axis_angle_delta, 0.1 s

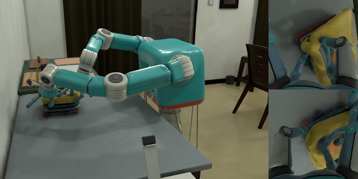R 526 75 88, 35 -13 -93, 42 -86 28, 35, tips 0 -25 123, 90 0 114, 0 23 122, -94 0 110. L 655 76 84, 16 -64 -75, 40 -65 64, 35, tips 0 25 123, 94 0 110, 0 -24 124, -91 0 113. Base. Camera 537 1380 539, -22 -93 -31, -97 23 0

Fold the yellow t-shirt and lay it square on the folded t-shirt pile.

right position: 0.0 0.4 0.1; rotation: 0.96 0.28 -0.01 1.3; gripper: 3.3; thumb: 0.0 0.2 0.0; index: 0.3 0.0 -0.3; middle: 0.0 0.0 0.1; ring: -0.2 0.0 -0.2
left position: 0.0 0.4 0.1; rotation: 0.68 0.73 -0.01 0.7; gripper: 3.3; thumb: 0.0 -0.2 0.0; index: 0.1 0.0 -0.1; middle: 0.0 0.0 0.0; ring: -0.5 0.0 -0.4
base: 0.0 0.0 0.0
